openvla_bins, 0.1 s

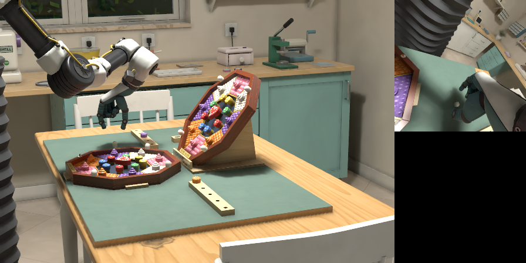R -261 -20 2050, 2 97 24, -98 -3 21, 30, tips 15 16 125, 15 79 125, 6 43 74, -10 40 66, -22 40 59. Base. Camera 1331, -2 -97 -24

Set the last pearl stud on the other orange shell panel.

127 135 137 128 129 128 53 128 127 128 128 128 128 128 128 128 128 128 128 128 128 128 128 128 128
